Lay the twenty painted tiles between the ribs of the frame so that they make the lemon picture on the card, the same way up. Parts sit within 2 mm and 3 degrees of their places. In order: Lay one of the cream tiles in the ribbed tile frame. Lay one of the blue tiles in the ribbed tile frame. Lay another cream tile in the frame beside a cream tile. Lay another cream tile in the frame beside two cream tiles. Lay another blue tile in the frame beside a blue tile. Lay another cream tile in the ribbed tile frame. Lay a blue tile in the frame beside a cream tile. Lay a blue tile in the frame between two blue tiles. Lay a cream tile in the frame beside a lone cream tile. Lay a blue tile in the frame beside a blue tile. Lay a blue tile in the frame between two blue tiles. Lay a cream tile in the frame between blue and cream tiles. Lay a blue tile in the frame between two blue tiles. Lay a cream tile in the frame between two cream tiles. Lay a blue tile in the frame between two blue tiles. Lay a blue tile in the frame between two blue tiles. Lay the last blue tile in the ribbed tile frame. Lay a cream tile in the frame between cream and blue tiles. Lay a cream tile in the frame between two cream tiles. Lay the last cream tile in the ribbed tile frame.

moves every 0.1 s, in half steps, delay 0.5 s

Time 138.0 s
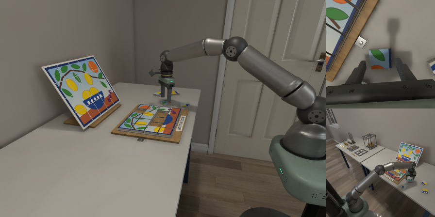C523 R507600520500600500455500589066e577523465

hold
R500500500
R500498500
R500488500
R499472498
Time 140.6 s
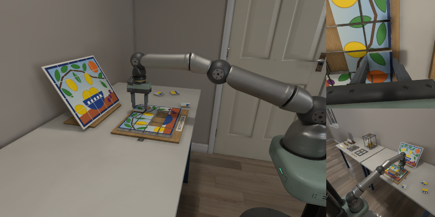C523 R474598480500600500403500522053e559544451

R500514500
R500512500500498500500
R500506500
R500504500500500500510
R500500500500500500507
hold
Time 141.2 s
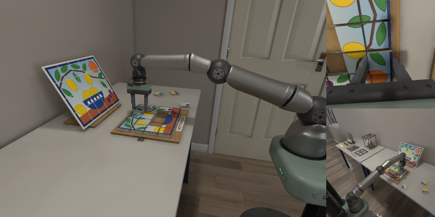C523 R474600481500600500403500522053e560544451

R500490500
R501480502500502500506
R506470508501504502500
R513464521499508503500
R527466545498518505500
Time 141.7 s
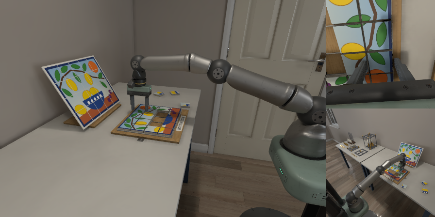C523 R474601480500600500402500522060e560544451

R540476570497526508500
R553482595496534512500
R561492609495540513500e552444541
R565496614493544514500
R563498615490544513500
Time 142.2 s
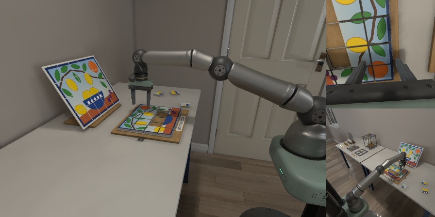C523 R476594484498600499404499527066e561541452

R564498616490542513500
R561500615490542513500
R563498615488542512500
R564502616486542512500
R562502617486542512500
